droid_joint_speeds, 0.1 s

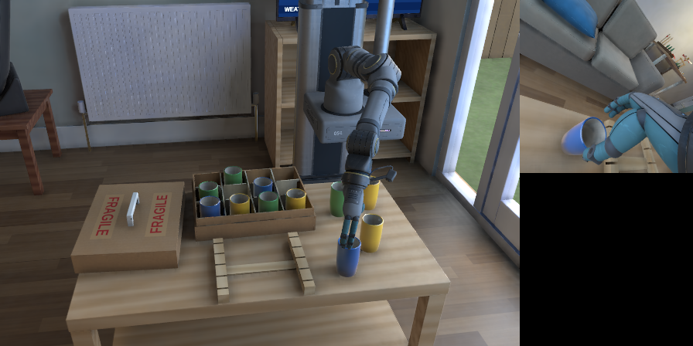R joints -10 75 -51 53 56 34 -5, 689 -149 564, 0 0 -100, 88 -47 0, 66, tips 13 0 104, 17 78 105, 3 78 105. Torso joints 264. Base. Camera 1572 -478 1256, -86 11 -49, 12 99 0

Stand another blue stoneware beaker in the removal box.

[0.06, 0.19, 0.10, -0.05, 0.06, -0.18, -0.03, 0.18, 0.000, 0.000, 0.000, 0.000, 0.000, 0.000, 0.000, 0.000, 0.000, -0.001, 0.000, 0.000, 0.00]
